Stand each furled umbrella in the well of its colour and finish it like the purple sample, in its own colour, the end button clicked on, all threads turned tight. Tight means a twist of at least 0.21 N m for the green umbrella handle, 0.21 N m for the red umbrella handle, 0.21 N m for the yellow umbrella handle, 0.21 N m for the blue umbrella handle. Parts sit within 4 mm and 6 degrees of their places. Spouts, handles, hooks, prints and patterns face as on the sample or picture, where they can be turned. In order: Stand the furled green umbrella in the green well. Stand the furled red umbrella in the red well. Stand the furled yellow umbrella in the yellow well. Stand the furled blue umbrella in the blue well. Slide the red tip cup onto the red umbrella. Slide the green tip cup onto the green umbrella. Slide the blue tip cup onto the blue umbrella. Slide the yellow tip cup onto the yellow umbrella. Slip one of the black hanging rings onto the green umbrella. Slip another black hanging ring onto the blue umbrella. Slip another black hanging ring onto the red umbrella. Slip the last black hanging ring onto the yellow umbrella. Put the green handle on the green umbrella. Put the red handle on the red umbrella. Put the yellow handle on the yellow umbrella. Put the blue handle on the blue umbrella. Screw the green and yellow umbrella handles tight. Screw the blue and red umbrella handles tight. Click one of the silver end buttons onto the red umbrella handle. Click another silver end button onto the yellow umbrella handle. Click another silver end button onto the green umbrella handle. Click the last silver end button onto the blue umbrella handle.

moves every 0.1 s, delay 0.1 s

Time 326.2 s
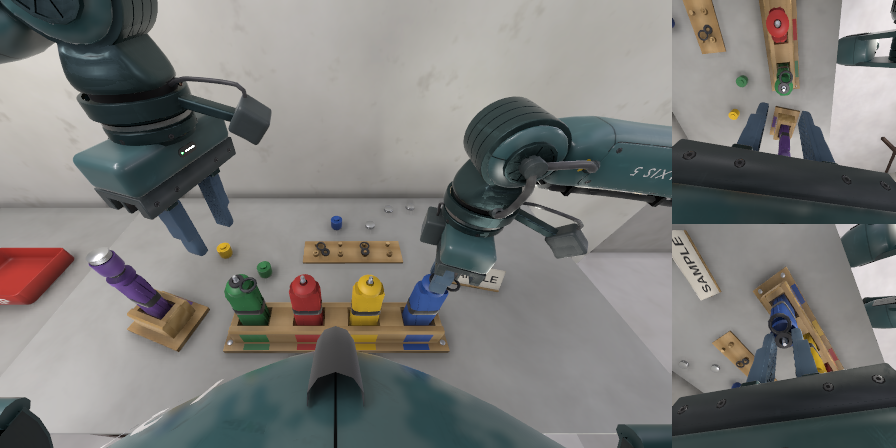C545 R537582297499600499466499406020e612534288 L463555298500600500468500405038e390515286 E500545

R500500500
hold
hold
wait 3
R500500500500500500518 L501501501500499500500
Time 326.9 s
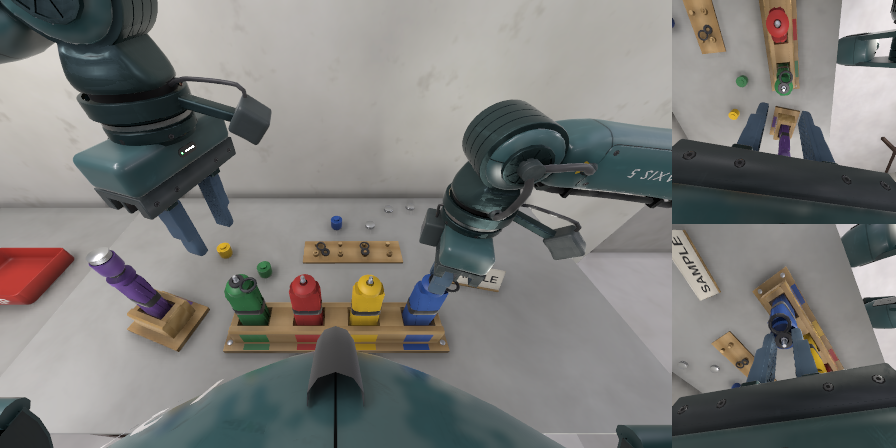C545 R537582297499600499466499406020e612534288 L463555298500600500468500405038e390515286 E500545

L504502503500498500500
L512506510500494500500
R500499500 L520510517500489500500
R500494500 L531517525500481500500
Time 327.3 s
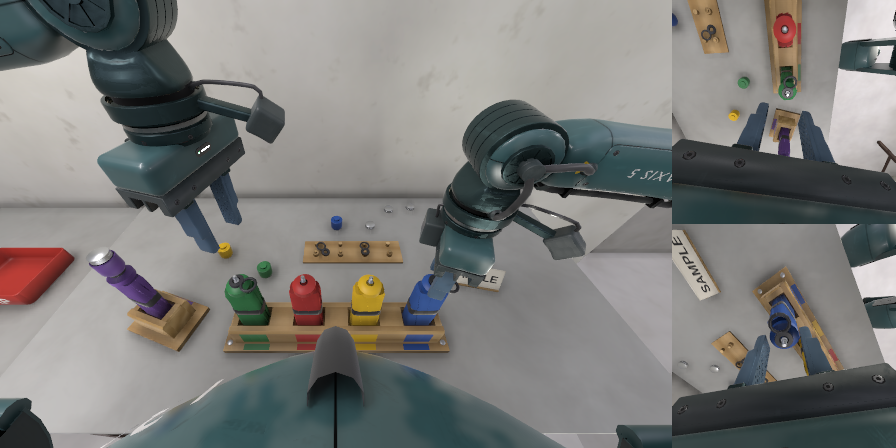C545 R537582297499600499466499406038e612534288 L467557301500600500473500404038e392514288 E500545

R501486500 L538522531500474500500
R507474500 L541525534500469500500
R516465501 L541526534501465500500e541500523
R532462500 L540527533501463500500e541501520
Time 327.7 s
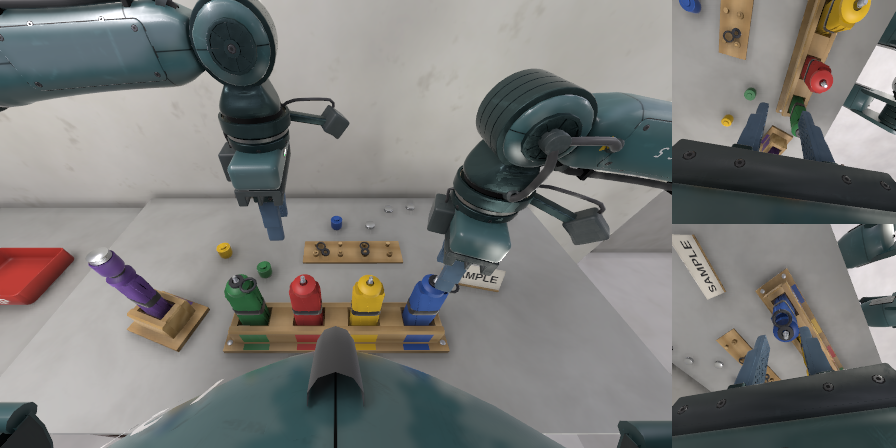C545 R540573298499600499466499406038e613530286 L484568315500600499517499402038e410515300 E500545

R546464500 L539528532501462499500e541504518
R554470500 L538529531501462499500
R555476500 L537531531501462500500
R549484500 L536534530501462500500
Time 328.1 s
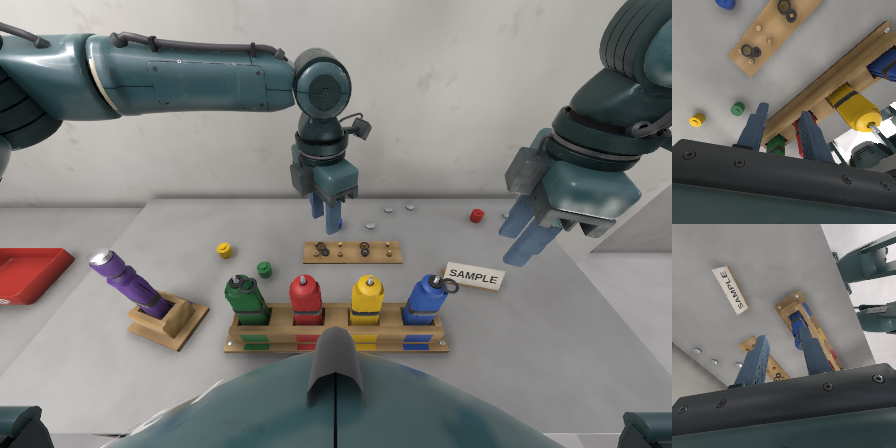C545 R560560298499600500466499406038e625530269 L500580328500600499565499424038e427518307 E500545

R541489500 L535537529501462499500
R525494500 L533540527501463499500e542521508
R511497500 L530543526500465499500e541522505
L525546521500469500500
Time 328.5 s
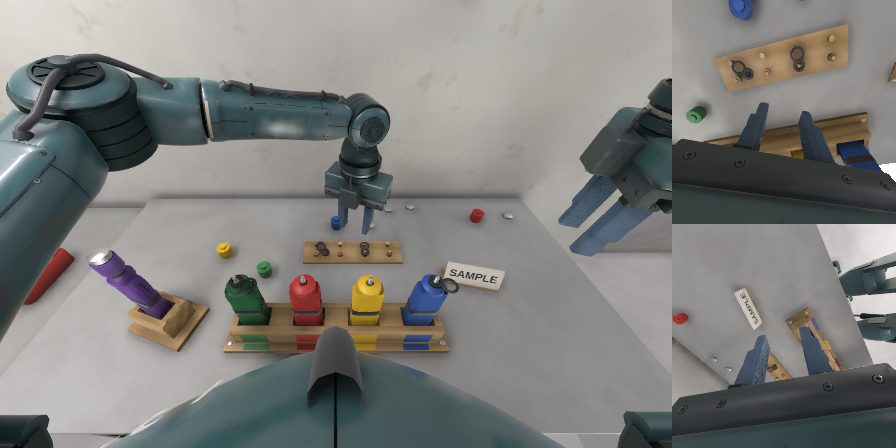C545 R571557298499600500466499406038e629531260 L512594338501600500592499462038e440525310 E500545

L519547516500473500500
R500500500 L512539510501481499500
L505526505501488499500
R500500500 L501515502501494500500
